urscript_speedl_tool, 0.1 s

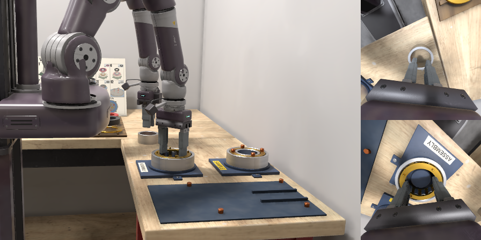R -10 332 1224, 1 100 0, -83 1 56, 58. L -104 320 1544, 0 100 0, 36 0 93, 22. Base. Camera 390, 1 19 98, 100 -4 0

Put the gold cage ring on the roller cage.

speedl(in_tool([0.000, 0.000, 0.000, 0.02, 0.00, -0.04]), a=5) # right
rq_move(71) # right
speedl(in_tool([0.000, 0.001, 0.046, 0.00, 0.00, 0.00]), a=5) # left
rq_move(195) # left
set_base([0.000, 0.000, 0.00])
